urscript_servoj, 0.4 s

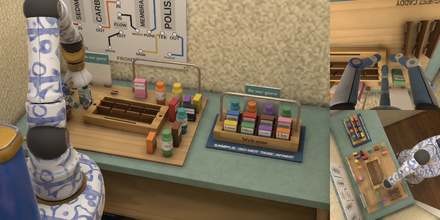R joints -15 25 -1 114 0 41 -43, 465 103 96, 1 0 -100, 55 83 0, 23, tips 0 -19 147, 17 10 147, -17 10 146. Torso joints 536. Base. Camera -830 -599 1091, 78 24 -58, 27 -96 -3
servoj([-0.2666, 0.4320, -0.0186, 1.9879, 0.0068, 0.7127, -0.7426])
rq_move(214)
set_thumb([0.000, -0.019, 0.147])
set_index([0.017, 0.010, 0.147])
set_middle([-0.017, 0.010, 0.146])
set_torso([0.536])
set_base([0.000, 0.000, 0.0000])

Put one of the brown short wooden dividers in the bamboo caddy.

servoj([-0.3052, 0.4472, 0.1286, 2.0062, -0.0808, 0.6948, -1.0235])
rq_move(213)
